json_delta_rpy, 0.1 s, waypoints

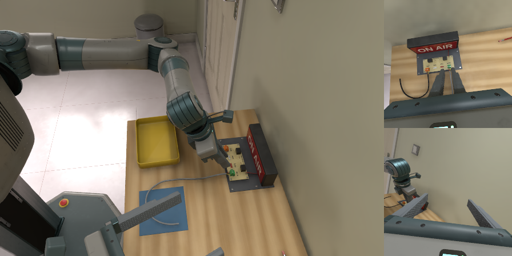R 606 -191 333, 83 56 -7, 55 -78 29, 128. L 680 100 98, 43 8 -90, 19 -98 0, 21. Camera 617 -364 803, -5 63 -77, 100 7 0

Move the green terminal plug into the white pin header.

{"right": {"position": {"x": 0.5, "y": 0.4, "z": 0.3}, "rotation": {"roll": 0.0, "pitch": -0.1, "yaw": 0.0}}, "left": {"position": {"x": 13.0, "y": -2.3, "z": -25.2}}}
